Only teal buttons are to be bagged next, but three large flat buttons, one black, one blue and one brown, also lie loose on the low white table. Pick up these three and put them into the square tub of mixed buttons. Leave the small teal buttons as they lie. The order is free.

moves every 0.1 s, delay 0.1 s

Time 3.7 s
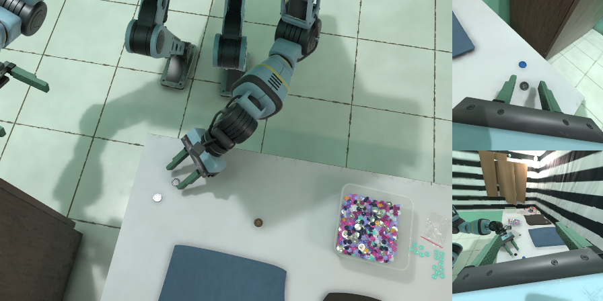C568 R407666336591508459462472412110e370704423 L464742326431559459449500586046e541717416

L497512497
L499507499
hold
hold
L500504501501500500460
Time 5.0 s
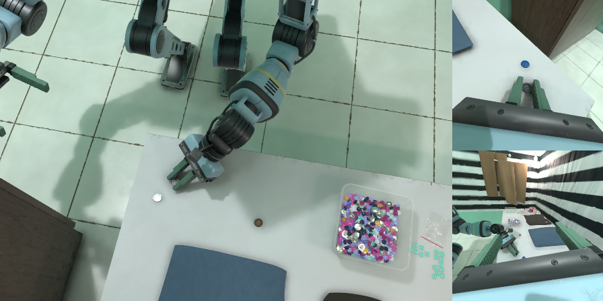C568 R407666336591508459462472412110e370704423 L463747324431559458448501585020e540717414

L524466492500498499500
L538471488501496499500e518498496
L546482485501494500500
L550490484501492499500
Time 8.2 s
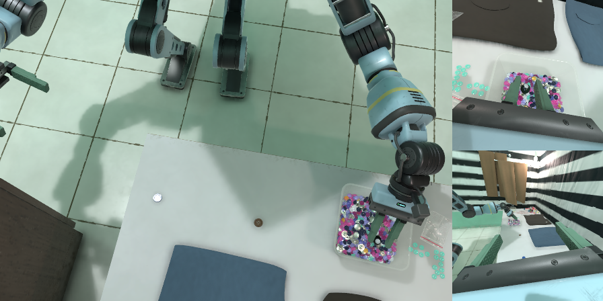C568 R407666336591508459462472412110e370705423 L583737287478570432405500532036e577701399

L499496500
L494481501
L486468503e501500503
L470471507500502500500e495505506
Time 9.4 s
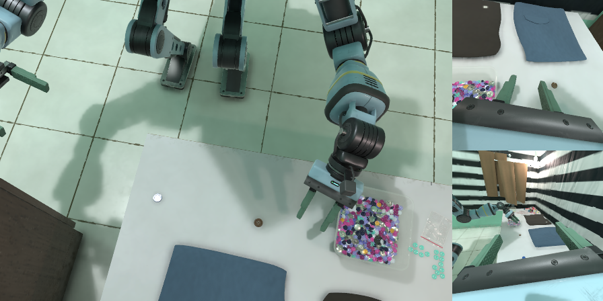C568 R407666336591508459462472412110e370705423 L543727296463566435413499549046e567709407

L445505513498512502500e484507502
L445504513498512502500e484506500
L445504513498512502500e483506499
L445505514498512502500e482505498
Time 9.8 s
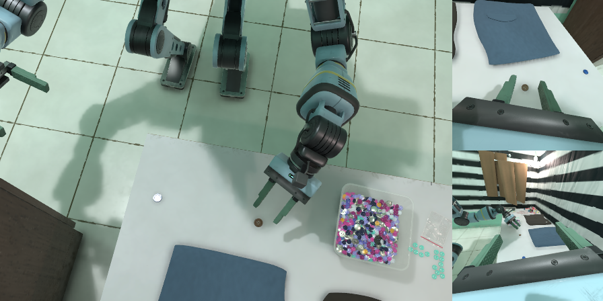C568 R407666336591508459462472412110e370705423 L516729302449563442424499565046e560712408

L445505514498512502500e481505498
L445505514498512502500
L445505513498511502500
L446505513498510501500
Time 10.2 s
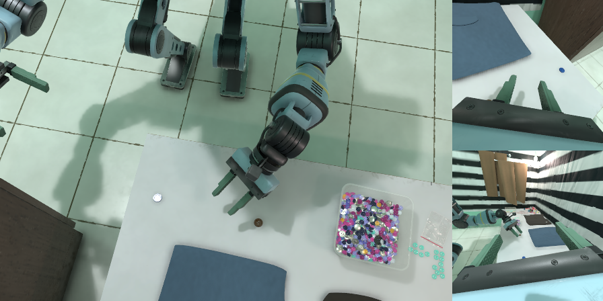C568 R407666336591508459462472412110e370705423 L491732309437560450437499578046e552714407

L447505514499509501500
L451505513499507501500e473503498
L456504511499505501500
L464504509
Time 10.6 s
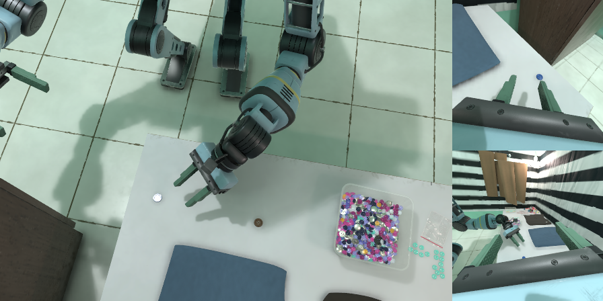C568 R407666336591508459462472412110e370705423 L468734314430558458448500586046e542716405

L473502506500501500500
L486501503
L496500501
hold
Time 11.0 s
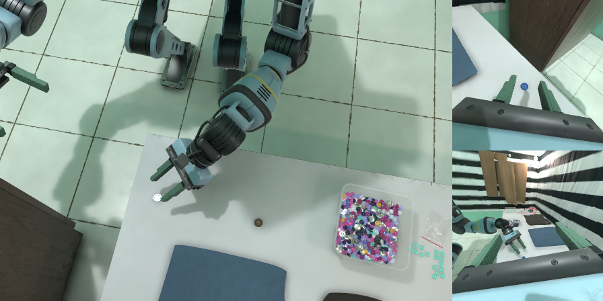C568 R407666336591508459462472412110e370705423 L456735317429558459451500587046e534716405

hold
hold
hold
hold
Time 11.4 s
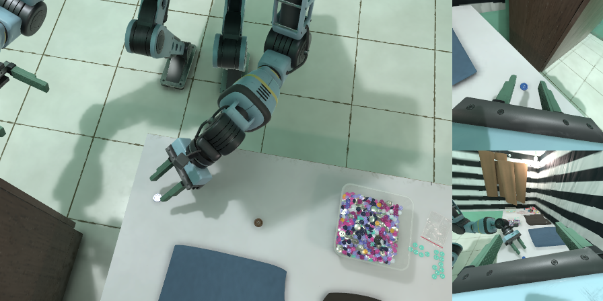C568 R407666336591508459462472412110e370705423 L456735317429558459451500587046e534716405

hold
hold
hold
hold
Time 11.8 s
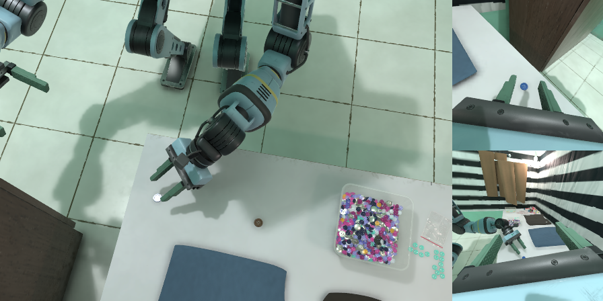C568 R407666336591508459462472412110e370705423 L456735317429558459451500587046e534716405

hold
hold
L495510497
L491520494
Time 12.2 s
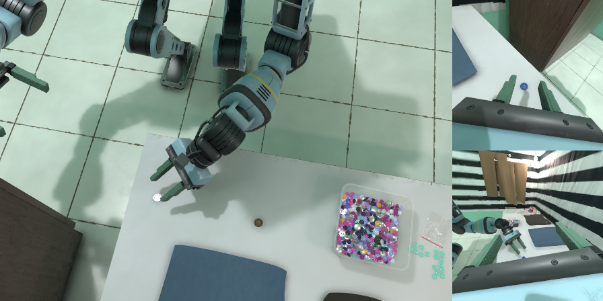C568 R407666336591508459462472412110e370705423 L456735317429558459451500587046e534716405

L490523494
L493521496
L495517498
L498513499
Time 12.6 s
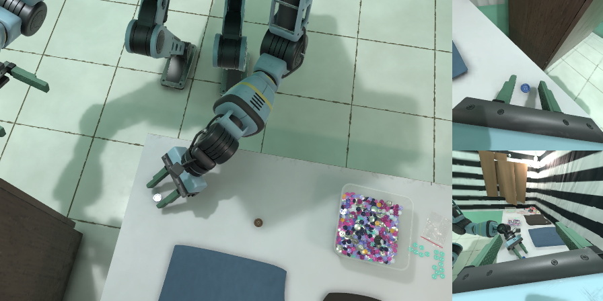C568 R407666336591508459462472412110e370705423 L453744315429558460451500587046e532716403

L500507499
L500504500500500500500
hold
hold
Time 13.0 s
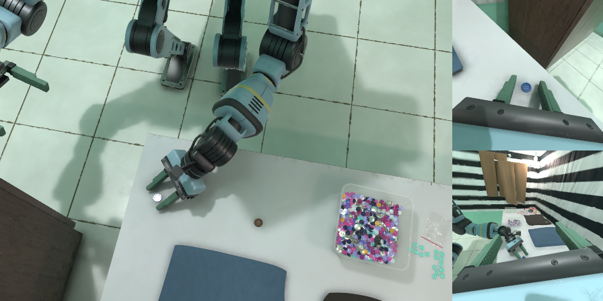C568 R407666336591508459462472412110e370705423 L452746315429557459451501587046e531716403

hold
hold
hold
hold
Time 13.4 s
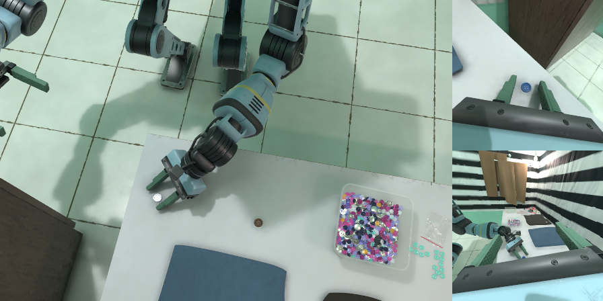C568 R407666336591508459462472412110e370705423 L452746315429557459451501587046e531716403

hold
hold
hold
hold
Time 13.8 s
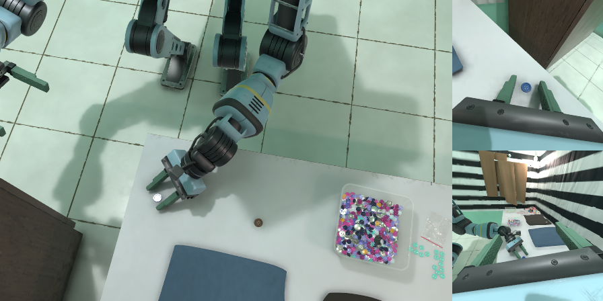C568 R407666336591508459462472412110e370705423 L452746315429557459451501587046e531716403

hold
hold
hold
hold
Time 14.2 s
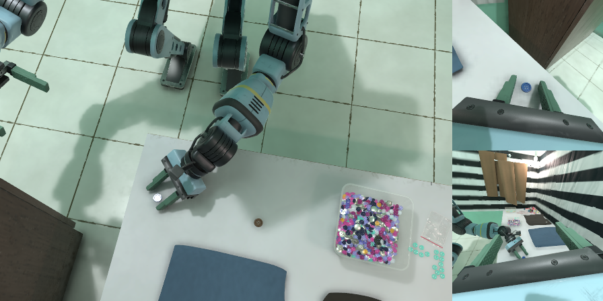C568 R407666336591508459462472412110e370705423 L452746315429557459451501587046e531716403

hold
hold
L500504500501500500460
L500504500501500500460
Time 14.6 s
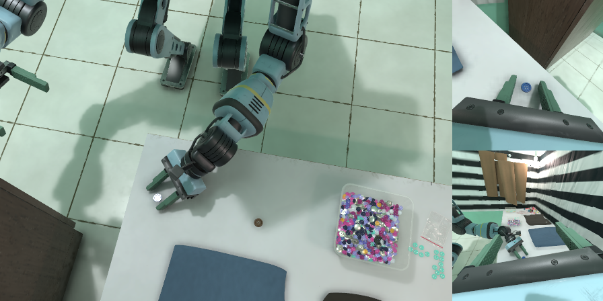C568 R407666336591508459462472412110e370705423 L452746315429557459451501587046e531716403

L499504501501500499460
hold
L499503501
L502492500
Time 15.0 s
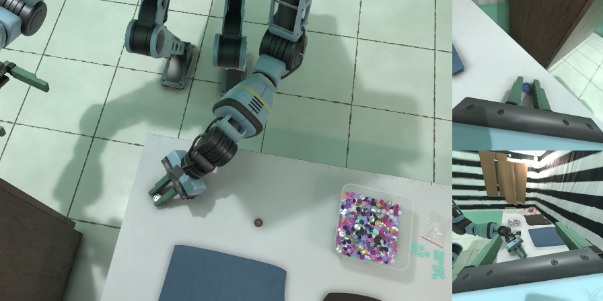C568 R407666336591508459462472412110e370705423 L452746314429557459450501587020e531716403

L506477499e502500500
L519466495500499500500e509500499
L534468492501497500500e518499499
L545478489501495500500e524499500
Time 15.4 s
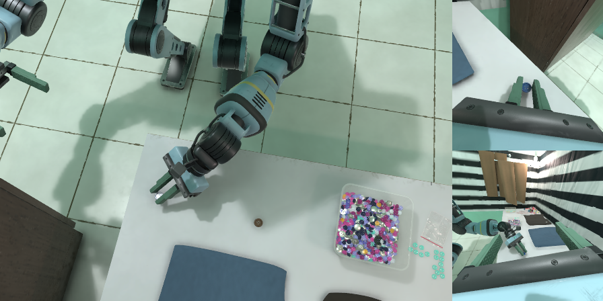C568 R407666336591508459462472412110e370705423 L456738313429558459450500586020e533716403

L550488488501493499500
L553494487501491499500
L554495486501489499500
L555495486501488499500
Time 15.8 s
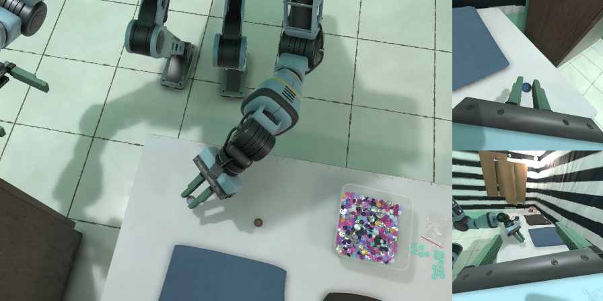C568 R407666336591508459462472412110e370705423 L477731308435559453441500581020e544715404

L555496487501488499500e517498507
L555496487501488499500
L554496486502487498500
L555496486502487498500
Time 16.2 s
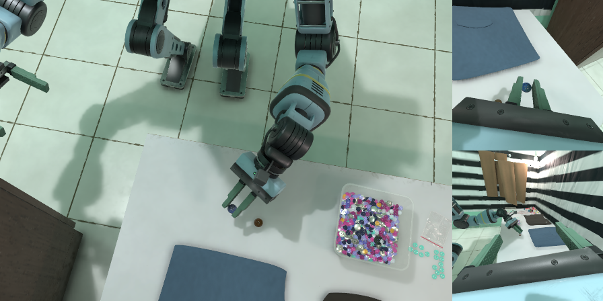C568 R407666336591508459462472412110e370705423 L498729303443560444429499571020e553714407

L555496487501487498500e513496501
L555496487501487499500e511496501
L555496487502487499500e513495498
L555496487502488498500e515494496
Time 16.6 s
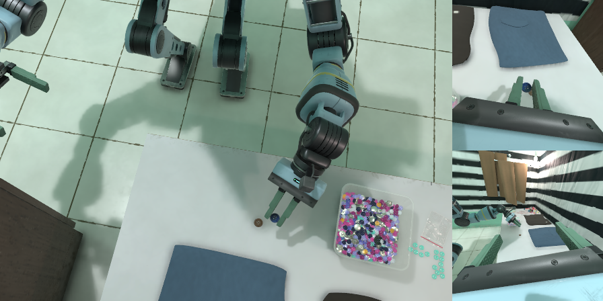C568 R407666336591508459462472412110e370704423 L526727297458563434416499553020e559712407

L555496487501489498500e515494495
L555496487501489499500e515493494
L554495487501490499500e515491492
L553498488501493499500e516489491
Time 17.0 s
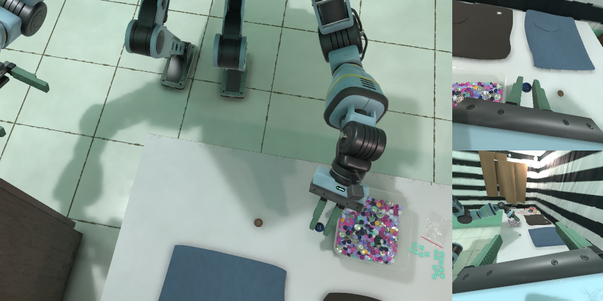C568 R407666336591508459462472412110e370705423 L550725291471565430408499538020e566709405

L552503489500496499500e518488491
L543513491e514491493
L531522493500499500500e507495495
L518526496e500499497
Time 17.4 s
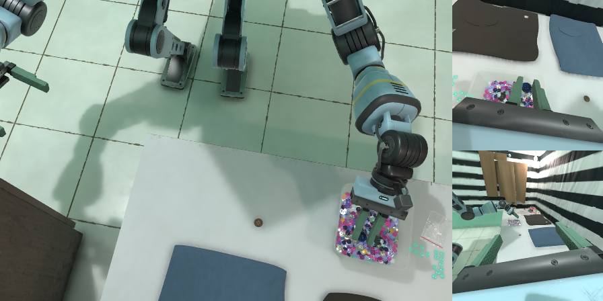C568 R407666336591508459462472412110e370705423 L570726286476566428405500532020e573704401

L507523499
L501515500
L500507500
hold
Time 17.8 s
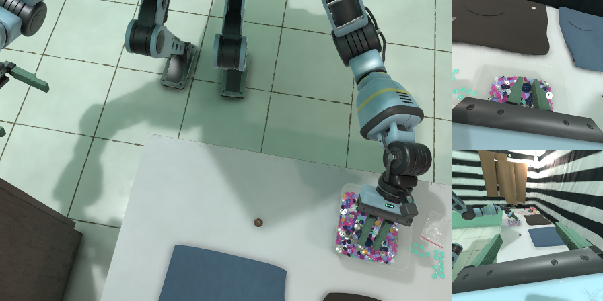C568 R407666336591508459462472412110e370705423 L577736285477566428405500531020e573704400

hold
hold
hold
hold
hold
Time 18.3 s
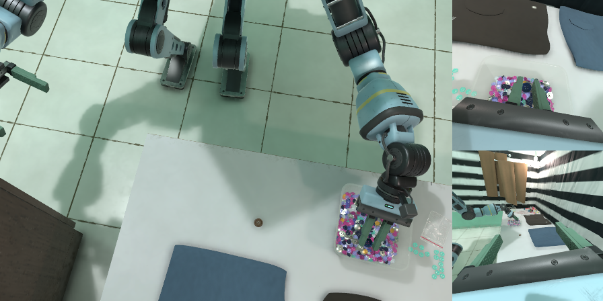C568 R407666336591508459462472412110e370705423 L576737285477566428405500531020e572704400

hold
hold
hold
hold
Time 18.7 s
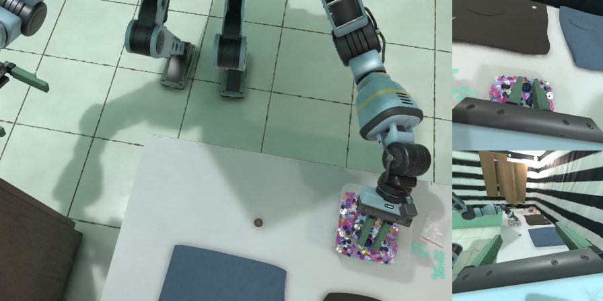C568 R407666336591508459462472412110e370705423 L576737285477566428405500531020e572704400

hold
hold
hold
hold
hold
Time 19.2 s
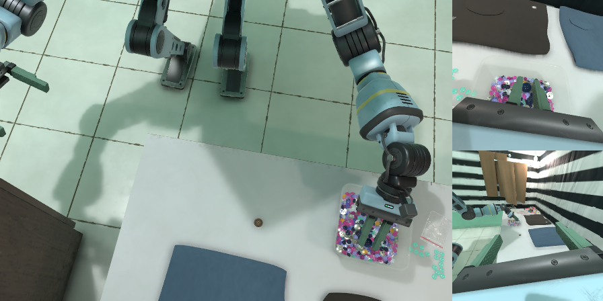C568 R407666336591508459462472412110e370705423 L576737285477566428405500531020e572704400

hold
hold
hold
hold
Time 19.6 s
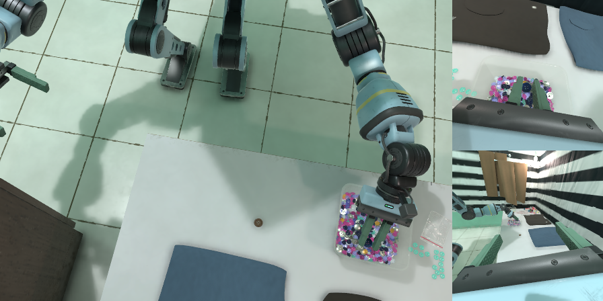C568 R407666336591508459462472412110e370705423 L576737285477566428405500531020e572704400

hold
hold
hold
L500500500500500500526
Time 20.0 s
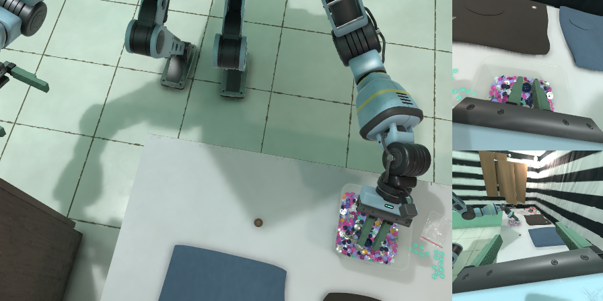C568 R407666336591508459462472412110e370705423 L576737285477566428405500531020e572704400

hold
hold
hold
L499496500
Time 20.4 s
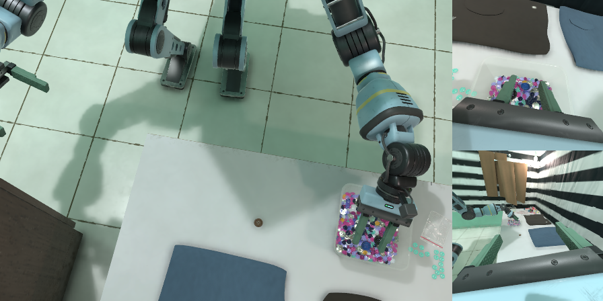C568 R407666336591508459462472412110e370705423 L576737285477566428405500531046e572704400

L495481501500501500500
L488468504
L473469508499503500500e497503507
L458480512498505501500e490509510
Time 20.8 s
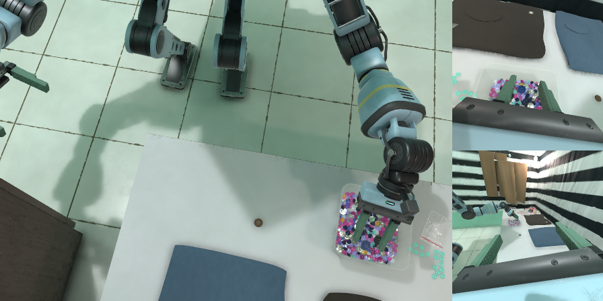C568 R407666336591508459462472412110e370705423 L575731285476566428405500532046e574704401

L450491514498506502500e486511513
L448498515498507501500e484512513
L447501515497507501500
L447504515497507502500
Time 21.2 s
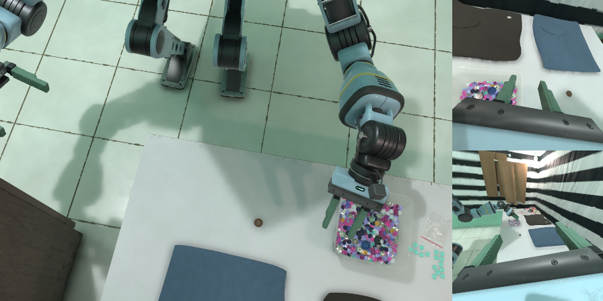C568 R407666336591508459462472412110e370705423 L556723291470563429408500538046e568708406

L449507515497507502500
L451511514498507501500
L455516513498506501500e479508511
L462519511498505501500e479508511
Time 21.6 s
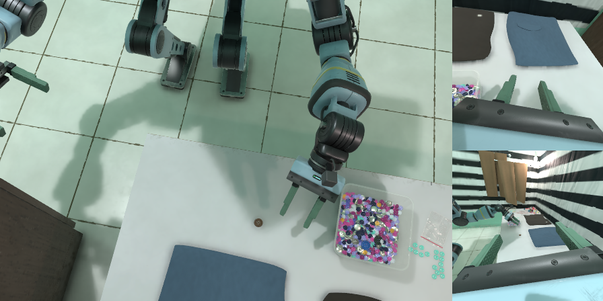C568 R407666336591508459462472412110e370705423 L531727298461560430413500549046e561713412

L471519509
L480516506
L489509503
hold
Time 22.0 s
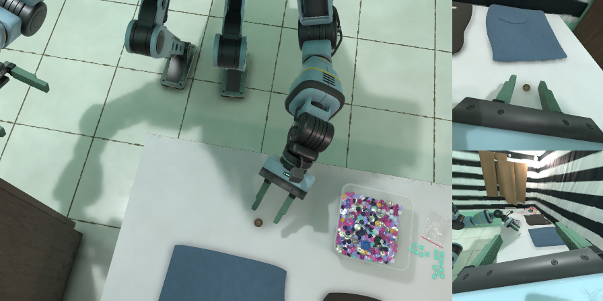C568 R407666336591508459462472412110e370705423 L518734302457558431415500553046e553715416

L501500500500501500500
hold
L500500500
hold
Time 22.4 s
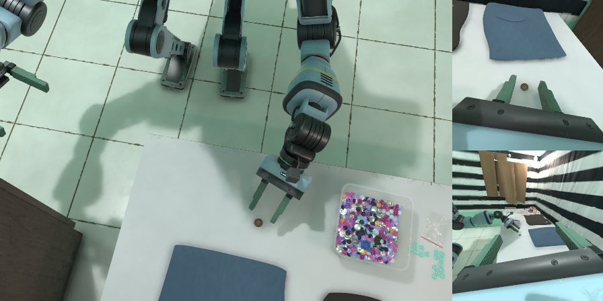C568 R407666336591508459462472412110e370705423 L517735302457558431415500553046e553715416

hold
hold
hold
hold
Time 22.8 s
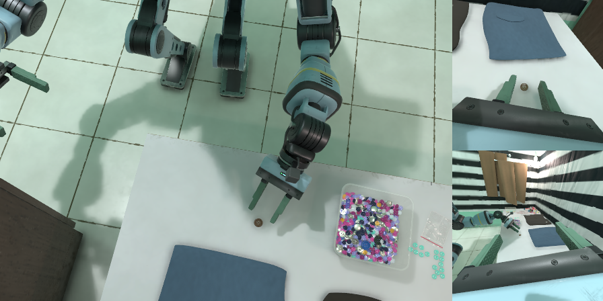C568 R407666336591508459462472412110e370705423 L517735302457558431415500553046e553715416

hold
hold
hold
hold
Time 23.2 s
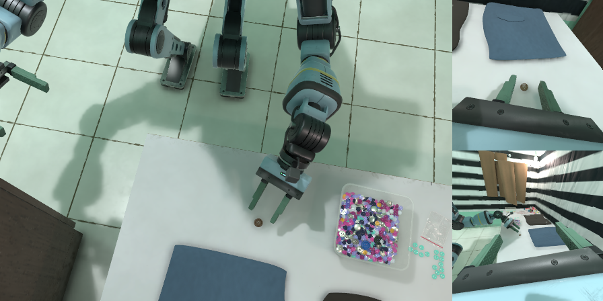C568 R407666336591508459462472412110e370705423 L517735302457558431415500553046e553715416

L498510496
L495519492
L494522492
L495520493
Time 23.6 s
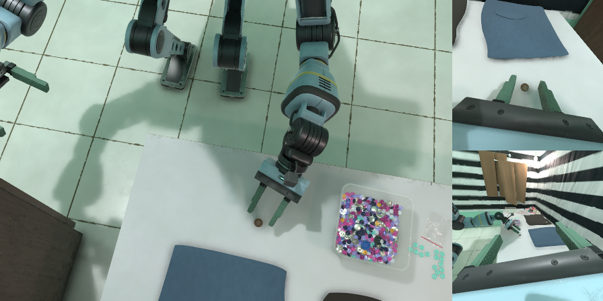C568 R407666336591508459462472412110e370705423 L516739301457558431415500553046e552716415

L498518496
L499513498
L500507500
hold
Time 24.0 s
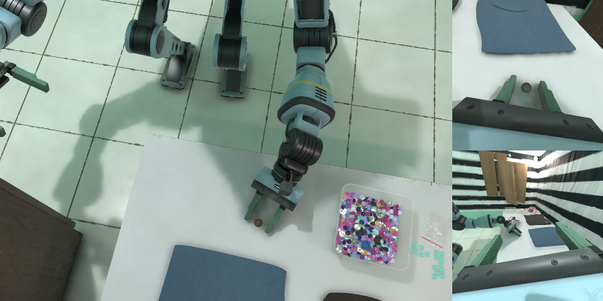C568 R407666336591508459462472412110e370705423 L515746299457558431415500553046e551716413

hold
hold
hold
hold
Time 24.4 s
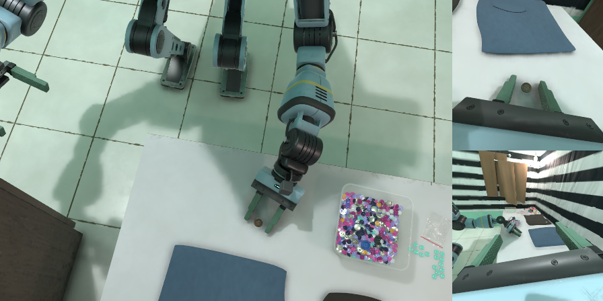C568 R407666336591508459462472412110e370705423 L515746299457557431415500553046e551716413

hold
hold
hold
hold
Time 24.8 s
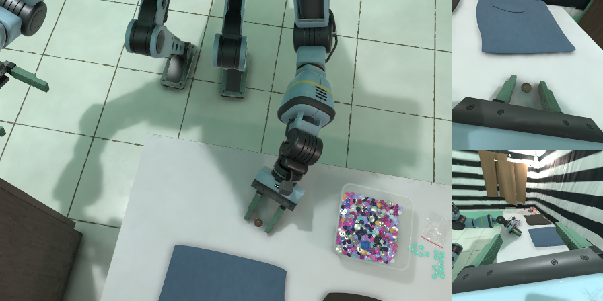C568 R407666336591508459462472412110e370705423 L515746299457557431415500553046e551716413

hold
hold
hold
hold
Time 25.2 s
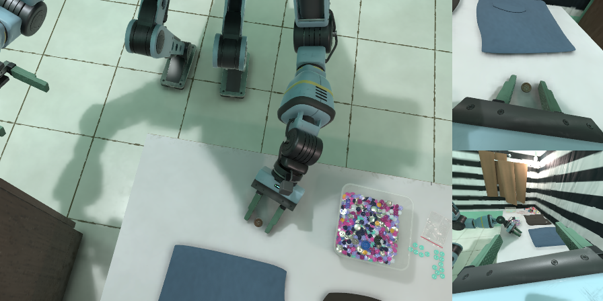C568 R407666336591508459462472412110e370705423 L515746299457557431415500553046e551716413

hold
hold
hold
hold
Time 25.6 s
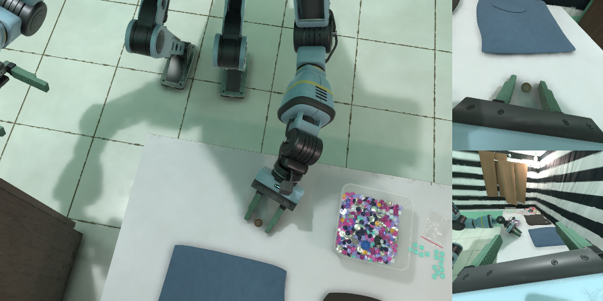C568 R407666336591508459462472412110e370705423 L515746299457557431415500553046e551716413

hold
hold
hold
L499505500501500500460
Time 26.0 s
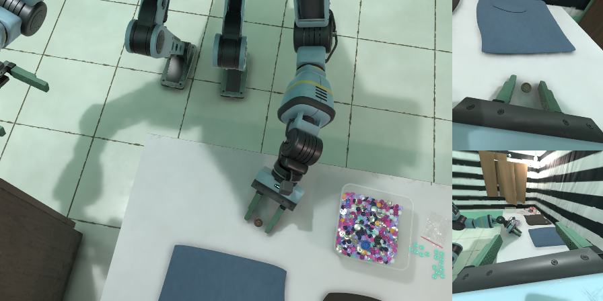C568 R407666336591508459462472412110e370705423 L515746299457557431415500553046e551716413

L499505500501500500460
L499505500501500500460
L498505501501500500469
hold
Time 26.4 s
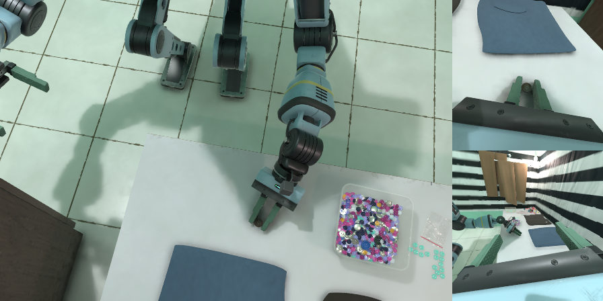C568 R407666336591508459462472412110e370705423 L515746298457557430415500553021e551716413

hold
L499496500
L499481500
L501463499
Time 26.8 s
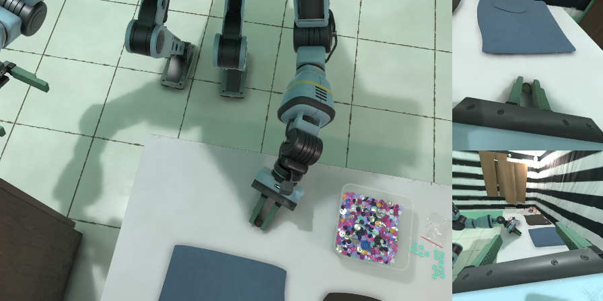C568 R407666336591508459462472412110e370705423 L515746298457557430415500553020e551716413

L504453499e503498493
L514453498501499499500e507496490
L527460496502497499500
L539472494503496499500
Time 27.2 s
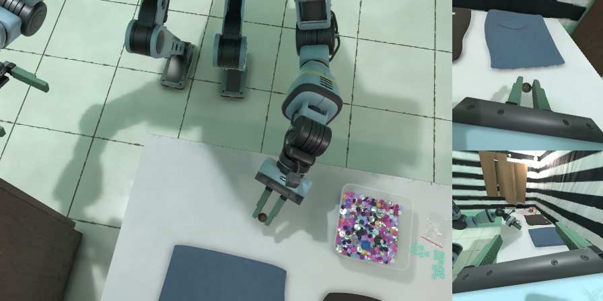C568 R407666336591508459462472412110e370705423 L517728298458558431415500552020e552715410

L546485493503494499500
L551495492504493498500
L553500492504492498500e518492494
L554501493504492498500e516492494
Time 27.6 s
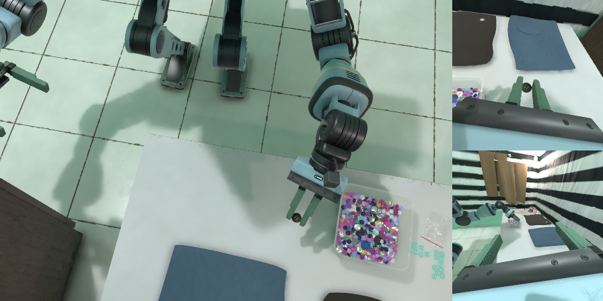C568 R407666336591508459462472412110e370705423 L537720295464563431411499545020e562711406

L553502493504492497500e517491493
L551507493504493498500e516491493
L548515494504494498500
L539522495502496498500
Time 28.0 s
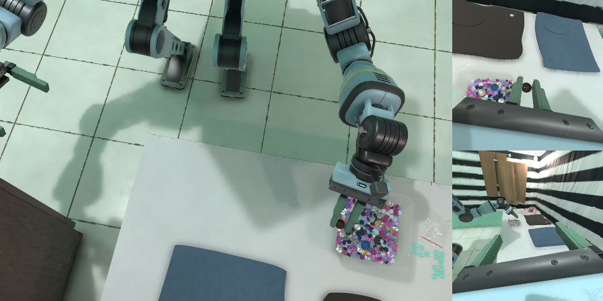C568 R407666336591508459462472412110e370705423 L560721292474568431406500535020e569707404

L525528497501498499500
L514529499500499500500
L505525499
L501517500
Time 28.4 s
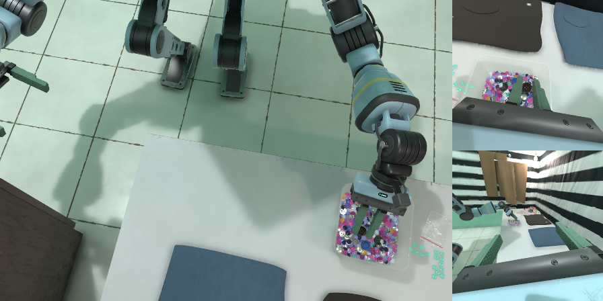C568 R407666336591508459462472412110e370705423 L572731290478570432405500531020e572706403

hold
L500502500
L500500500
hold
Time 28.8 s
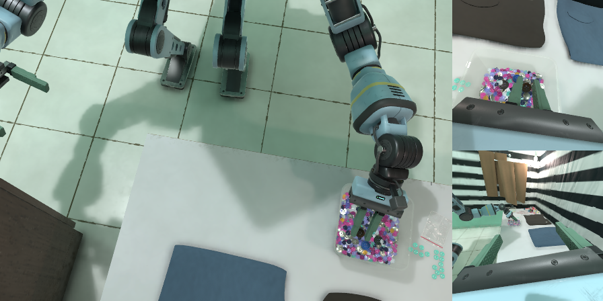C568 R407666336591508459462472412110e370705423 L572736290478569431405500531020e571706404

hold
L500500500
hold
hold
